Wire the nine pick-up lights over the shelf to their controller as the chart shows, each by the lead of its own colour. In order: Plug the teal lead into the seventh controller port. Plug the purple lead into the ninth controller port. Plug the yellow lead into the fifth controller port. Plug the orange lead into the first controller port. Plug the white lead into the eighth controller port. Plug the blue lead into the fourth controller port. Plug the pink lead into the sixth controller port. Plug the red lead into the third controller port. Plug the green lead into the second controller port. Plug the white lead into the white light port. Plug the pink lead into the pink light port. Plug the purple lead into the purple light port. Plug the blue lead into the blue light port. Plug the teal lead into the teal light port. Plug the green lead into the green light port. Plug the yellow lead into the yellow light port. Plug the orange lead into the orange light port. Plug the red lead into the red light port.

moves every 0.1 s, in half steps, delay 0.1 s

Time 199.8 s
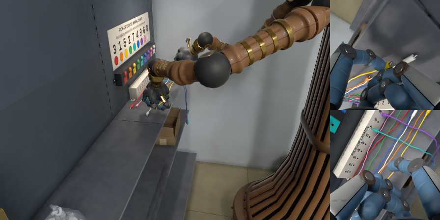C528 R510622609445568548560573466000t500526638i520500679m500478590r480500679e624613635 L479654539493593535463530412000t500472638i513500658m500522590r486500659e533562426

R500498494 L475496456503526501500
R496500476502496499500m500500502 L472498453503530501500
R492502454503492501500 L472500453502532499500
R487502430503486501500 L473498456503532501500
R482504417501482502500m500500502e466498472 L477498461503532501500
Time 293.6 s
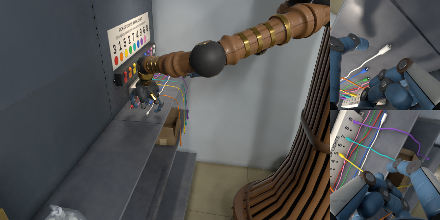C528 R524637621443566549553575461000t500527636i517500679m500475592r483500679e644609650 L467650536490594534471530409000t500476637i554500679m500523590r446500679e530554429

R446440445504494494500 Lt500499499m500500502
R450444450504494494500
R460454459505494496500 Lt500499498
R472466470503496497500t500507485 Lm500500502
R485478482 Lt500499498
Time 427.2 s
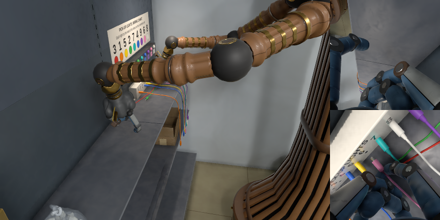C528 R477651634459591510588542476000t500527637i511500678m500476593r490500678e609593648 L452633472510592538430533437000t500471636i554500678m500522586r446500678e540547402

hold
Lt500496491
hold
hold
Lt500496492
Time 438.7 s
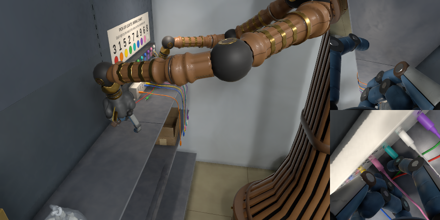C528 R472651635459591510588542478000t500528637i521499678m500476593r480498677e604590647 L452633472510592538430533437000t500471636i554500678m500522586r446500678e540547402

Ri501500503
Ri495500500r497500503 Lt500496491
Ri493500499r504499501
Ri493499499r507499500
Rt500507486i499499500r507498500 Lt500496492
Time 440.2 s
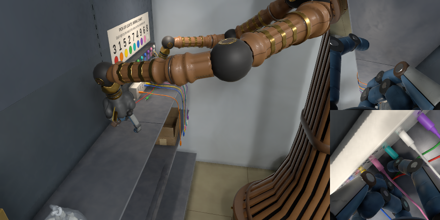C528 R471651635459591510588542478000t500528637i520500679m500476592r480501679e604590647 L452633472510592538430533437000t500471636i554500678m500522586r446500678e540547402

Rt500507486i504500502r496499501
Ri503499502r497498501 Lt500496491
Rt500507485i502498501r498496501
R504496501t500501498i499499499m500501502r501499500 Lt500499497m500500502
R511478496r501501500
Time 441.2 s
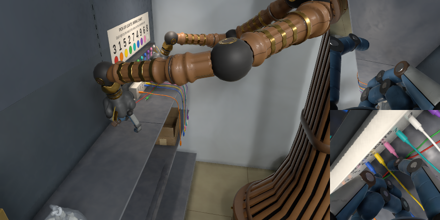C528 R473641623455588512585547477000t500526638i520500680m500477591r480500679e605591647 L453633472510592538430533437000t500472637i554500678m500522586r446500678e540547402

R469496398505506513500
R469496398505506513500 Lt500499497
R472496400504506516500m500500502
R472496401504504516500m500500502 L505496502
R472494401504504516500m500500502
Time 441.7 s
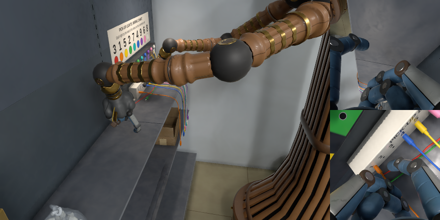C528 R463640595445582518578558475000t500526639i520500680m500477590r480500679e595593634 L452633472510592538430534437000t500472637i554500678m500522585r446500678e540547402

R472494401504506516500
R470496400506504515500
R468498401506504515500m500500502
R465502404503504514500
R461510410502504512500
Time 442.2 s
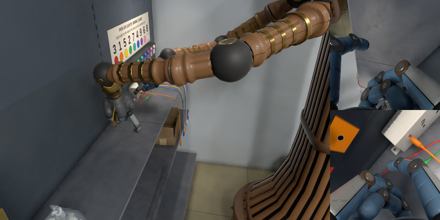C528 R453639567436573525568568474000t500526638i520500680m500477591r480500679e582592616 L452633472510592538430533437000t500472637i554500678m500522585r446500678e540547402

R450528427503502508500
R440544445502500506500m500500502 Lt500499498
R450552467m500500502
R468554482m500500502 Lt500499497
R485546495
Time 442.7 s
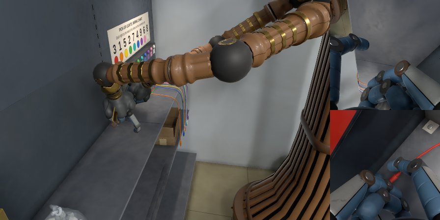C528 R438650551433569528564572474000t500526638i520500680m500477590r480500679e571587593 L452633471510592538430533437000t500472637i554500678m500522586r446500678e540547402

R501532502
R510516505m500500502
R516502503 Lt500499498
R521498499
R525500497 Lt500499497
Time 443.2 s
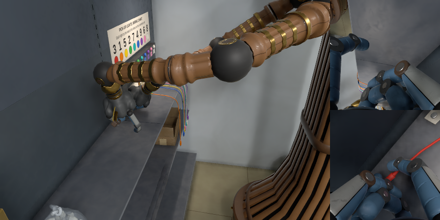C528 R438656550433569527564572474000t500526638i520499680m500477591r480499679e571589589 L453633472510592538430533437000t500472637i554500678m500522586r446500678e540547402

R526500497m500500502
R530498495
R531498497m500500502
R531498497 Lt500499498
R530498495
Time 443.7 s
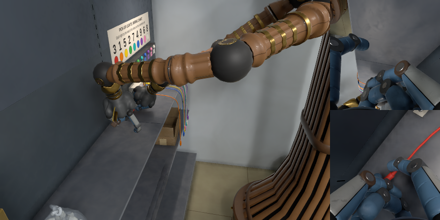C528 R445656548433569527564572475000t500526638i520499680m500477591r480499679e575593593 L453633472510592538430534437000t500472637i554500678m500522586r446500678e540547402

R528498496m500500502 Lt500499497
R526500497
R526500495
R523498498
R515496501 Lt500499498
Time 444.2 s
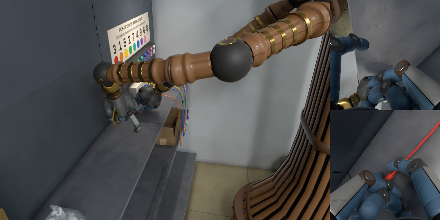C528 R452656547433569527564572475000t500527638i520499680m500477590r480499679e579597596 L453633472510592538430534437000t500472637i554500678m500522586r446500678e540547402

R509480501m500500502
R506462504m500500502 Lt500499497
R511444517e494484525
R523436534498498501500e505490547 L504498505500498500500
R543446553496494501500 L505500526498492501500
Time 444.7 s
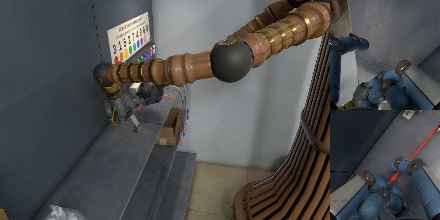C528 R455647549432569526564573475000t500526638i520500680m500477591r480500679e579596600 L452633472510592538430534437000t500473637i554500678m500522586r446500678e540547402

R560460570496492499500 L508502552498488501500t500499498
R567468578496492501500 L511506577498482501500e482502528
R569474579496492501500 L510508590498476501500t500499497e480502533
R569474577497492499500 L510510597498474501500e480504537
R566474576497492499500 L509510599498474501500e476502545
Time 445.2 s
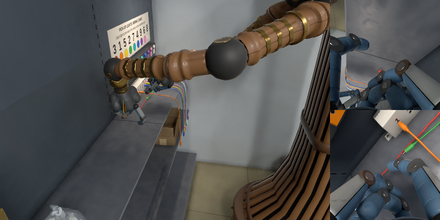C528 R474636570430569518565573478000t500527638i520500680m500477590r480500679e600604627 L454636493502593538443532424000t500473637i554500678m500522586r446500678e537547408

R566476576496494501500m500500502 L510510603498474501500e476500549
R569476577496494501500 L513510604501474502500t500499498e474500552
R569474579497492499500 L512510602501472502500e474500556
R569474579497492499500m500500502 L510510603498472501500t500499497e472500568
R569474577496492499500 L510512603498474501500e472500574
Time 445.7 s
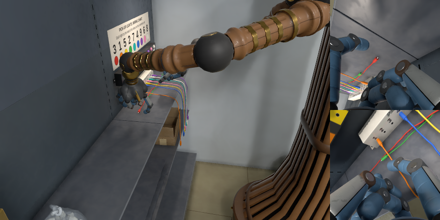C528 R493629590427568511566573481000t500527638i520500680m500477590r480500679e624607643 L456639521493593536465531412000t500473637i554500678m500522586r446500678e530546422

R567474578496492499500 L511516600498476501500e475502577
R562476571496492499500 L506526585499482503500e481514575
R554480561498492501500m500500502 L503538567501488502500t500499498e487524569
R542484546498494501500m500500502 L503540544500494500500e493528556
R531488531m500500502 L501530525t500499497
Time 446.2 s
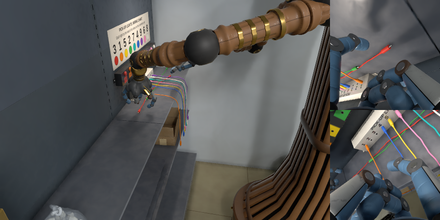C528 R508623608426567504566573483000t500526638i520500680m500477590r480500679e647605655 L457648543488594533478530407000t500473637i554500678m500522586r446500678e526549439

R516494515499498498500 L500516511
R505496502
hold
Lt500499498
hold
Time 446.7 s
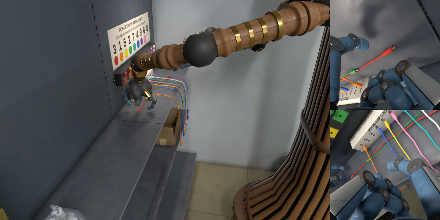C528 R510623610427568503567573483000t500527638i520500680m500477590r480500679e650604657 L457650544487593533478530407000t500473636i554500678m500522586r446500679e526550441

R504498499 Lt500499497
R503498497
L501498497
R503498497m500500502
Lt500499498
hold
Rm500500502 Lt500499497
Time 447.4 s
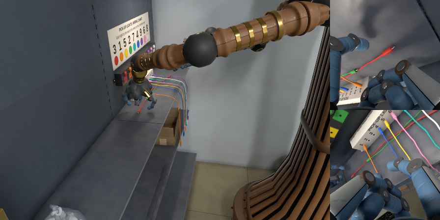C528 R510622609427568503567573483000t500527638i520500680m500477590r480500679e650604657 L457650544487593533478530407000t500473637i554500678m500522586r446500679e526551441

Li499500500r501500500
hold
Li498500500r502500500
Rm500500502 Lt500499498r502500500
Rm500500502 Li498500500r502500500
Rm500500502 Lt500499497i498500499r502500499
Lr502500499
Li498500499r502500499
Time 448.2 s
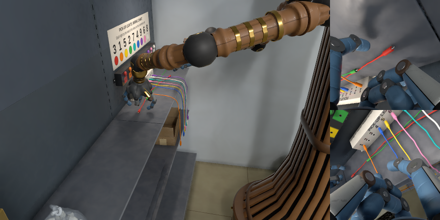C528 R510623609427568503567573483000t500526638i520500680m500477590r480500679e650604657 L457650544487593533478530407000t500473637i551500678m500522586r449500678e526550441

Li498500499r502500499
Lt500499498
Li498500499r502500499
Lt500499497i498500499r502500499
hold
Lt500496493i495500499m500500504r505500499
Rm500500502 L501498497t500496492i495500498r505500498
L501502497t500496493i495500498m500500504r505500498
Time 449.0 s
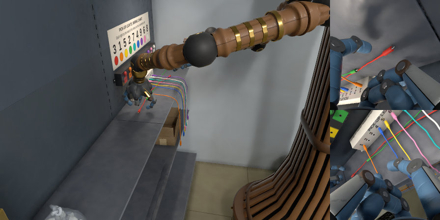C528 R510622609427568503567573483000t500527638i520500680m500477590r480500679e650604657 L457650544487593533478530407000t500473636i547500676m500522586r453500676e526550441

L501506497i495500498m500500504r505500498
Rm500500502 L499508498t500496491i495500498r505500498
L499510498i495500498r505500498
L501510497t500496492i495500498r505500498
L501510497i495500498r505500498
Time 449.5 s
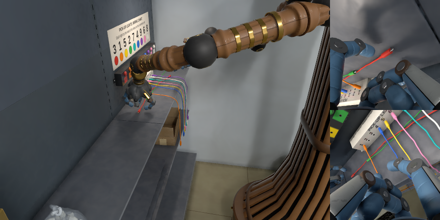C528 R510622609427568503567573483000t500527638i520500680m500477590r480500679e649604657 L456652544487593533478530407000t500472636i539500673m500523587r461500673e526552442

L501510497i495500498m500500504r505500498
Rm500500502 L501510497501498502500i495500498r505500498
Rm500500502 L499508498t500496491i495500498r505500498
L499510498i495500498r505500498
L499510498t500496493i495500498r505500498
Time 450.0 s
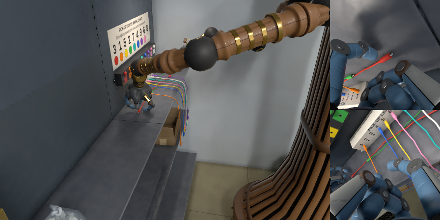C528 R510622609427568503567573483000t500526638i520500680m500477590r480500679e650604657 L456656544487593533479530407000t500472636i531500670m500523587r469500670e527554443

L501510497t500496491i495500497r505500497
L501508497t500496492i495500497r505500497
L501508497i495500497m500500504r505500497
L501506497t500496491i495500497r505500497
L502506499i496500497r504500497
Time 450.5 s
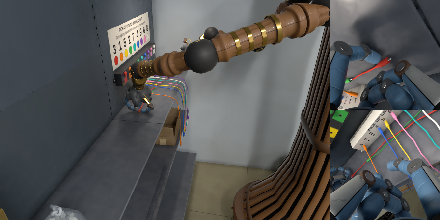C528 R510623609427568503567573483000t500527638i520500680m500477590r480500679e650604657 L455659544487593533479530407000t500472636i524500666m500523587r476500666e527557444

L502506499t500496492i496500497r504500497
Rm500500502 L502504499t500496491i496500497r504500497e498502513
L501504497t500496492i496500497r504500497
Li496501497r504500497
Rm500500502 L504500499t500496491i496501497r504500497
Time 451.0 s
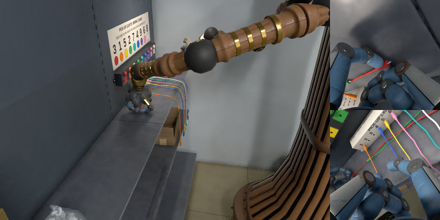C528 R510623609427568503567573483000t500526638i520500680m500477590r480500679e649604657 L455660544487593533479530407000t500472636i517500660m500523588r482500661e527557445

Li496501497r504500497
Li496500497r504500497
Lt500496493i496500497r504500497
Li496499497
Rm500500502 Lt500496494m500500505
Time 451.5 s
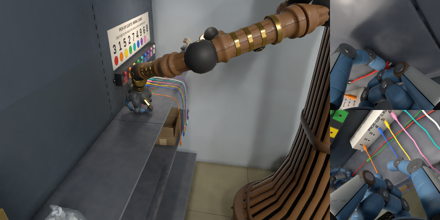C528 R510622609427568503567573483000t500527638i520500680m500477590r480500679e649604657 L455661544487593533479530407000t500472636i513501657m500523588r486500658e527557445

Rm500500502
hold
Lt500496494
hold
L504494499
L504488499
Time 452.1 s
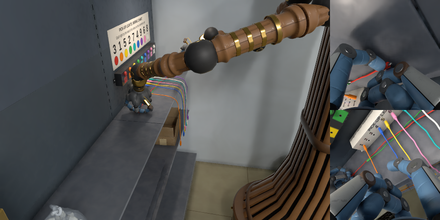C528 R510623609427568503567573483000t500527638i520500680m500477590r480500679e649604657 L455661544487593533479530407000t500471637i513500657m500523588r486500658e527557445

L501484497
L501484497
L501482497
Rm500500502 L501482497
L501484497
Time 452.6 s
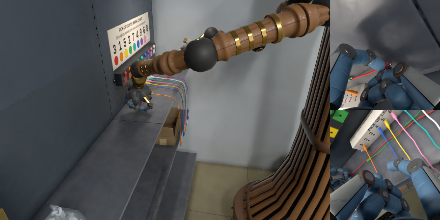C528 R510622609427568503567573483000t500527638i520500680m500477590r480500679e650604657 L455657544486593533479530407000t500471637i513500657m500523589r486500658e527555443

L504490499
Rm500500502 L504494499
hold
hold
L508488486500504500500
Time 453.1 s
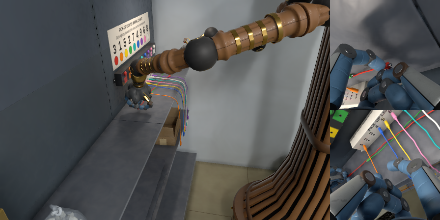C528 R510622609427568503567573483000t500527638i520500680m500477590r480500679e649604657 L455655544487593533479530407000t500471637i513500657m500523589r486500658e527554443

L513480472502510499500
Rm500500502 L513484459502518499500e506498470
R502498493m500500502 L513496453502526499500e507506474
R497500474503500501500 L510500452503532501500
R490502450504502501500 L508500452503534501500
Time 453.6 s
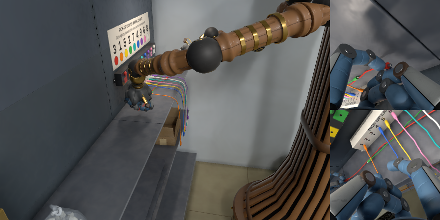C528 R510622609426568503566573483000t500527638i520500680m500477590r480500679e649604657 L458653535492593536464531412000t500471637i513500657m500523589r486500658e528553435

R484502427508502499500 L507500455502532499500
R480504411511502500500 L506498457502532499500
R479504401511502502500e418516449 L507500461503534501500
R480504399511502502500e415514442 L507498466503534501500
R480504399511502500500e412508441 L504496469502532499500
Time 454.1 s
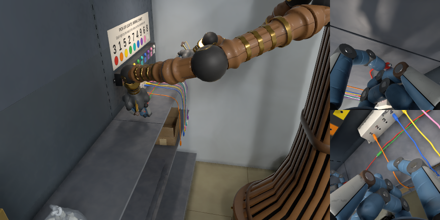C528 R503624584426567510566574489000t500527638i520500680m500477590r480500679e628608645 L459653522505592539435533431000t500471637i513500657m500523589r486500658e531558427

R478504399511502500500e413504436 L505498473502532499500
R478506399511500502500m500500502 L506500475501532502500
R481506401511500502500 L503498473501532502500
R481506401510500503500 L503498473502532499500e493500526
R479508401508498504500m500500502 L506498475502534499500
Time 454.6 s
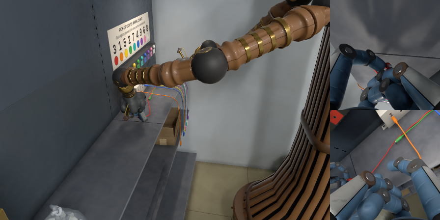C528 R497626559427566517566575496000t500527638i520500680m500477590r480500679e608607631 L460653515515591538418533453000t500471637i513500657m500523589r486500658e531559429

R476518406505492502500 L504496475501534502500
R474528412501484504500 L504498475501532502500
R474538418496476506500 L506498476501530502500
R474548424492470507500 L508498480500528500500
R474554429488466507500m500500502 L505496483500522500500
